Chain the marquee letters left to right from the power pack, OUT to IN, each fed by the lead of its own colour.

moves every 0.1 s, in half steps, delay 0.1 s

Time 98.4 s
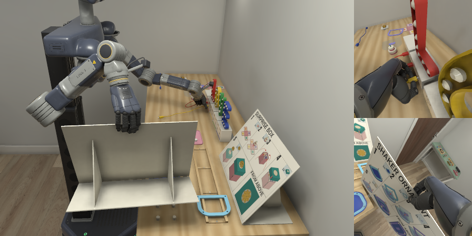C528 R467607439495599509552511415000t518547622i520559625m506554625r488548619l472554610e395602455 L556690651546589498507495400002t517466606i518443608m506455562r490457556l478458550e460641650

hold
L513490500
L515488501
hold
L511492501t504478485i505521485
hold
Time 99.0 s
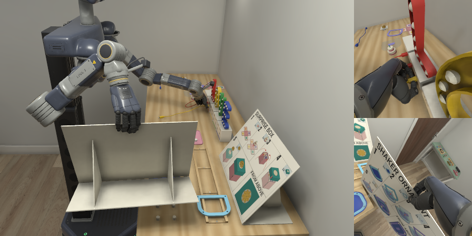C528 R467607439494599509552511415000t518547622i520559625m506554625r488548619l472554610e395602455 L557690651546589498507495400001t517465606i518443608m506455562r490457556l478458550e461641650

hold
hold
L511492501
L513492500
L513492500
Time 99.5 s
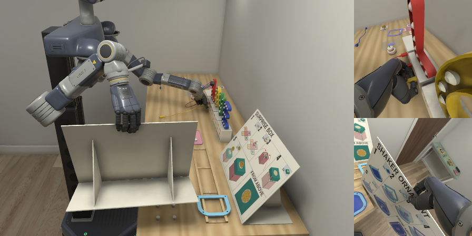C528 R467607439495599509552511415000t518547622i520559625m506554625r488548619l472554610e395602455 L557690651546589498507495400001t516465606i518443608m506455562r490457556l478458550e461640650

hold
L513492502
hold
hold
L508494502t502488493i502512493
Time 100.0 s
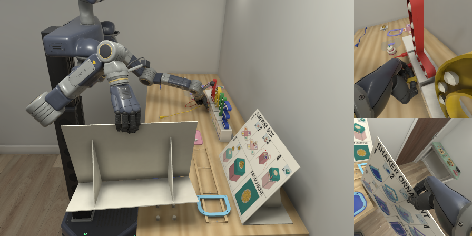C528 R467607439495599509552511415000t518547622i520559625m506554625r488548619l472554610e395602455 L557690651546589498507494400001t516465606i518443608m506455562r490457556l478458550e461640649

L506496501500500500500t501500500i500501500
L504498502t500502500i500499500
L499500502t501503501i500497500
L495500502t500504500i500496499
hold
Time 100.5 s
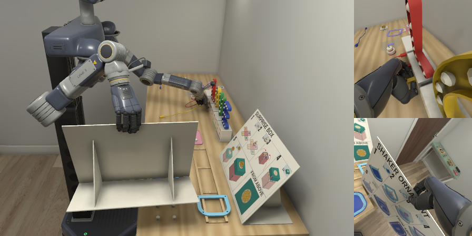C528 R468607439494599509551511415000t518547622i520559625m506554625r488548619l472554610e395602455 L558690651546589498507494400005t516468607i518440608m506455562r490457556l478458550e461641649

Li499497500m500501502r500501501l500501501
Lt501500500m500501506r500501502l501503503
Lm500502507r500502506l500501504
Lt501499500m500501507r500501504l500501503
L495492502t501501500i500499500m500500505l501501505
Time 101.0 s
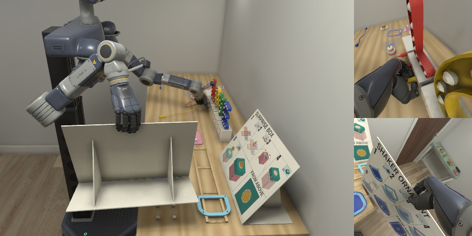C528 R467607439494599509551511415000t518547622i520559625m506554625r488548619l472554610e395602455 L557690651546589498507495400008t517470606i518437608m506457569r490459560l478460554e461641650

L486480502i500498500m500499504r500502503l501501504
L475464501500508500500t500501500i500499500r500502503l501500504
L461450498500522500500r500501503l500500502e460522540
L453448496500538500500e442528549
L452458494500554500500r500499501e428532544
